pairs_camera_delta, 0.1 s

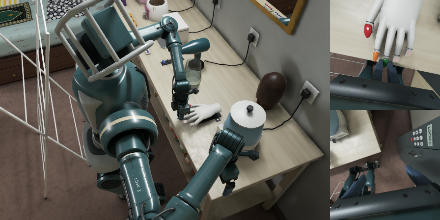R 176 216 871, 1 63 78, 27 75 -61, 110. L 77 31 1327, 1 63 78, 36 72 -59, 14. Base. Camera 1117, -1 -63 -78

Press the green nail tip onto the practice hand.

R: position x=+0 y=+0 z=+0 | L: position x=+0 y=+5 z=+6 rotation rx=+0.0 ry=+0.1 rz=+0.0 grip=-14 | base forward=+0 left=+0 turn_left=+0.0
